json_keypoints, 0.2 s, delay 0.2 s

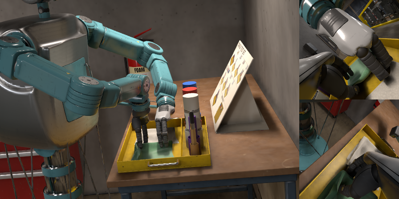R 353 -17 30, 9 -37 -93, -23 89 -38, 27, tips 15 26 124, 21 67 125, 4 68 125. L 427 2 29, 9 -36 -93, -24 90 -37, 27, tips 15 -26 124, 21 -68 125, 4 -68 125. Base. Camera 923 -1385 595, -34 90 -27, 94 32 -12
{"right": {"points": [341.8, 27.0, 140.6, 358.3, -38.2, 38.5, 347.3, 3.7, 20.8], "thumb": [15.2, 25.7, 124.3], "index": [21.4, 67.4, 125.2], "middle": [3.7, 67.6, 124.9]}, "left": {"points": [415.9, 45.7, 140.3, 421.6, 23.5, 20.1, 432.7, -18.7, 37.6], "thumb": [14.9, -25.7, 124.1], "index": [20.9, -67.8, 125.2], "middle": [4.0, -67.5, 125.0]}, "base": [0.0, 0.0, 0.000]}

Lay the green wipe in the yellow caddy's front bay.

{"right": {"points": [340.7, 27.0, 174.9, 354.4, -24.9, 65.0, 342.9, 19.2, 52.8], "thumb": [15.4, 25.5, 124.2], "index": [21.4, 68.2, 125.1], "middle": [3.7, 67.5, 124.9]}, "left": {"points": [416.2, 45.8, 177.6, 417.9, 38.5, 55.6, 429.3, -4.8, 67.1], "thumb": [14.9, -26.4, 124.2], "middle": [4.1, -67.8, 125.3]}}
